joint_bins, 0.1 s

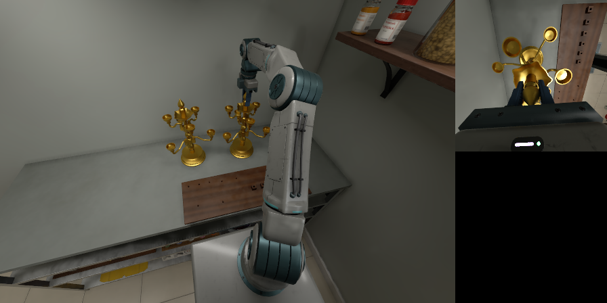R joints 26 42 29 60 -19 81 -94, 671 -126 343, 0 0 -100, -100 -6 0, 30. Torso joints 604. Base. Camera 0 131 783, 65 -16 -75, -24 -97 0

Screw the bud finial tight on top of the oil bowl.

123 127 119 128 134 127 169 0 128 128 128 128
